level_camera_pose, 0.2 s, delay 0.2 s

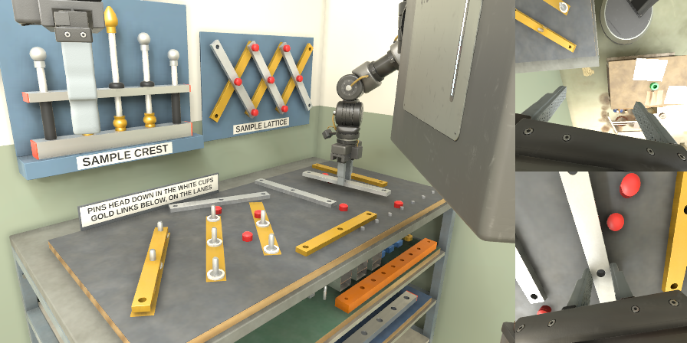R 276 379 1131, 1 100 0, 65 0 76, 30. L -169 56 374, 0 100 0, 41 0 -91, 110. Camera 433, 0 30 95, 100 -1 0
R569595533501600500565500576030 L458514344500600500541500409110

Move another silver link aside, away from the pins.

R569599533500600500565500576000
